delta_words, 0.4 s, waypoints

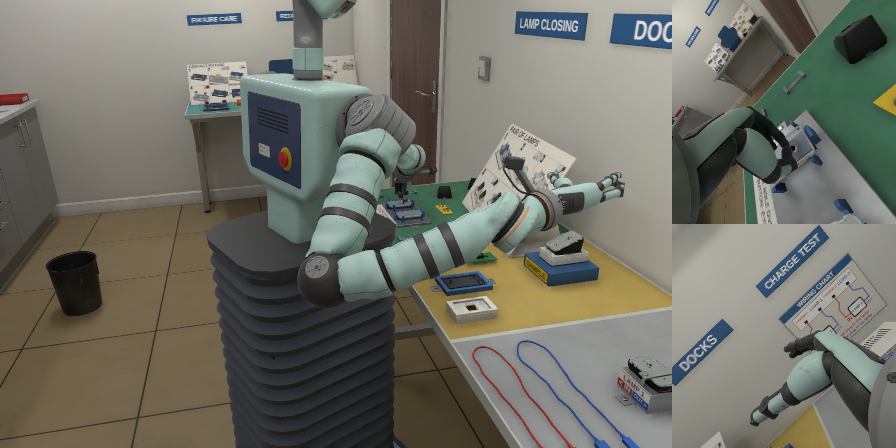R 402 290 862, 42 -5 91, 90 -5 -42, 81, tips 13 -10 103, 18 89 104, 3 90 105. L 196 623 1681, 1 100 -1, 25 -1 -97, 0, tips 14 -32 91, 16 -44 92, 5 -36 62. Base. Camera 652, -2 38 92, 100 4 0

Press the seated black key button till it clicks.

R left 1 tipaway 0 L right 1 down 9 tipaway 0t501497499i501504498m500500499 B500500500
